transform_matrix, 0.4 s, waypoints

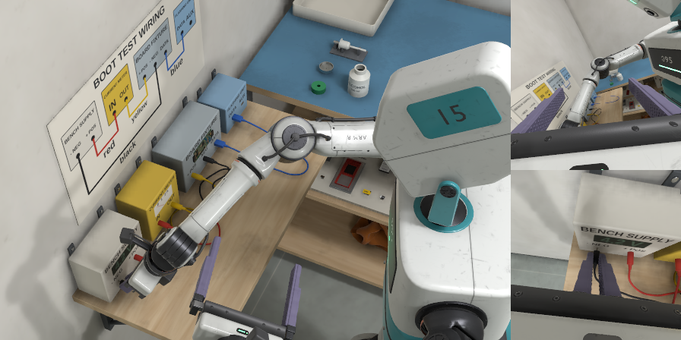R 675 -6 46, 52 -17 -84, -32 -95 -1, 11. L 378 145 402, -5 -100 -7, -95 7 -32, 128. Camera 279 835 1427, 9 -65 -75, -99 -12 -1
right matrix: 0.793 -0.322 0.518 0.675 -0.273 -0.947 -0.172 -0.006 0.545 -0.005 -0.838 0.046; gripper: 0.011
left matrix: -0.320 -0.946 -0.054 0.378 -0.048 0.073 -0.996 0.145 0.946 -0.316 -0.069 0.402; gripper: 0.128

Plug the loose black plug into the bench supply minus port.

right matrix: 0.783 -0.322 0.532 0.687 -0.271 -0.947 -0.174 -0.011 0.560 -0.008 -0.829 0.046; gripper: 0.000
left matrix: -0.320 -0.946 -0.053 0.379 -0.049 0.072 -0.996 0.145 0.946 -0.316 -0.069 0.402
